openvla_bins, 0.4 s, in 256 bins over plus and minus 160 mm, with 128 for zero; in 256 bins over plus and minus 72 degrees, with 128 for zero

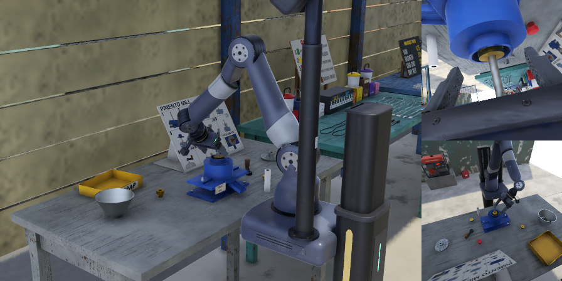R 15 43 2096, 41 50 76, -82 -16 55, 84. Base. Camera 817, -1 -96 -29

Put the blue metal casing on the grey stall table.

137 139 144 128 128 128 196 128 128 128
